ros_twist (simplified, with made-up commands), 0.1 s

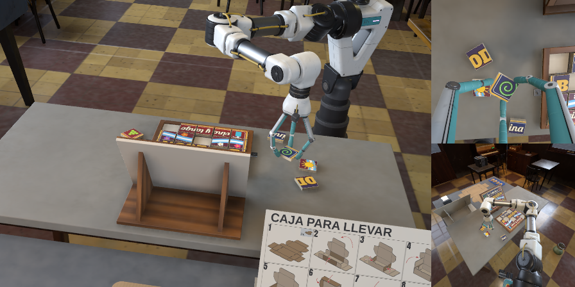R 408 -494 61, 0 0 -100, -91 -41 0, 56, tips 0 -32 198, 31 17 199, -31 18 199. Base. Camera 1506 -1296 936, -75 37 -54, 41 91 6

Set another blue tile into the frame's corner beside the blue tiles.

twist: {linear: {x: -0.077, y: -0.245, z: -0.008}, angular: {x: -0.01, y: 0.00, z: -1.52}}
gripper: {position: 0.042}
thumb: {thumb_x: 0.000, thumb_y: 0.000, thumb_z: 0.000}
index: {index_x: 0.000, index_y: 0.000, index_z: 0.000}
middle: {middle_x: 0.000, middle_y: 0.000, middle_z: 0.000}
cmd_vel: {linear: {x: 0.000, y: 0.000}, angular: {z: 0.00}}
